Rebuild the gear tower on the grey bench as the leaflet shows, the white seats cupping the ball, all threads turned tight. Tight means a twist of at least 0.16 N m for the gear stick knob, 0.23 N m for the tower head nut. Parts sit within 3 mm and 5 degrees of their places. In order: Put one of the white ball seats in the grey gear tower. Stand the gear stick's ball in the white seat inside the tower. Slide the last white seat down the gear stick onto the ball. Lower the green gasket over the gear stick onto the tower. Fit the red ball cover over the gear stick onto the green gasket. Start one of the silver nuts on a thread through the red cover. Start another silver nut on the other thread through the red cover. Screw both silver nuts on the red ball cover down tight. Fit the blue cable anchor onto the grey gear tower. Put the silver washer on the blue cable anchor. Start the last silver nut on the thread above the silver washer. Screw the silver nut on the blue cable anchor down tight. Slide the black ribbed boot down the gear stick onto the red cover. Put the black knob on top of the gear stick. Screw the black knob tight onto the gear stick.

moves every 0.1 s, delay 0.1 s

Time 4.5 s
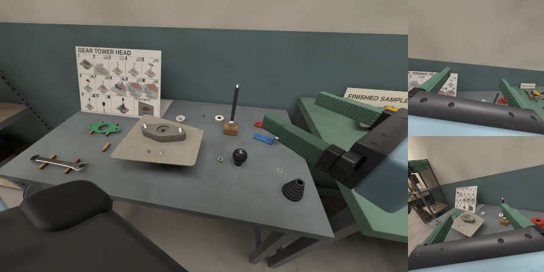C543 R533530297447507585585502553110e593594230 L445486334539507592592504461110e368536290 E531543

hold
E490501
E465503
E432506
E406509
E399509
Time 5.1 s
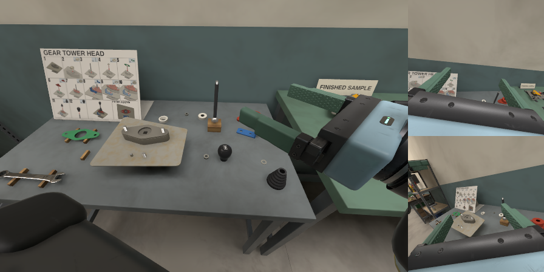C544 R521530302434507575575502566110e591594246 L428486323523507597597504477110e360535267 E521544

E413508
E443505
hold
hold
hold
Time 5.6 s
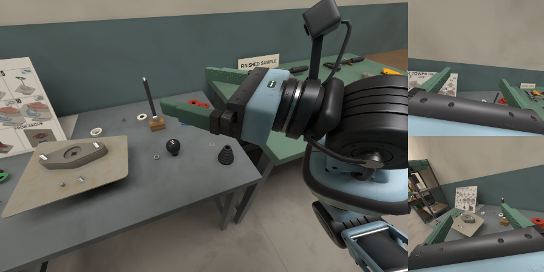C546 R493529304412507546547502588110e579593277 L399485291487507599599504513110e355535214 E500546

hold
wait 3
R500496500e500496500 L500496499e500496499
R500489499e500489499 L500489499e500489497
R500481499e501481499 L500481498e500481495
R500476499501500500500e501476500 L500476499501500500500e501474491
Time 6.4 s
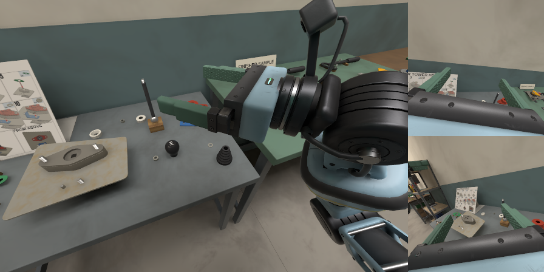C546 R493528304411507546546502589110e579593278 L399485291486507599599504514110e355534213 E500546

R500473500e500473502 L500473499e501469486
R500474500e500475501 L500474499e501470487
R500477499e501477499 L500478500e501474493
R500480500e501479497 L500479500e500477495
R500479500e501478497 L500478500e501476494
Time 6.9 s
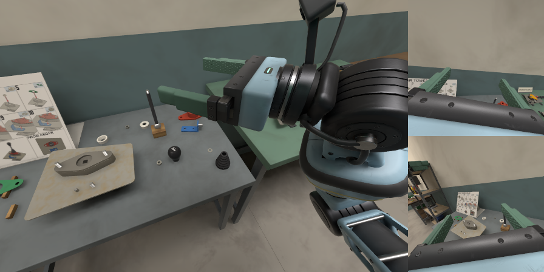C546 R493526307411506546546501589110e579591281 L399483293486506599599504514110e356530210 E500546

R500479500e502478496 L500479500e500477495
R501478500e503477496 L500478500e500476494
R500479500e503478495 L500479500e501476493
R500480501e503478494 L500480500e500476493
R500486501e504482490 L500485501e499481498
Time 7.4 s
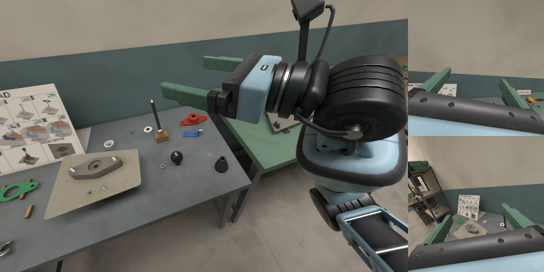C546 R493527311411506546546501589110e580592284 L398483298486506599599504514110e356531211 E500546

R500493501499500500500e505489489 L500493503499500500500e499488501
R500500502e502497494 L500499503
Re500501499
hold
L500498499
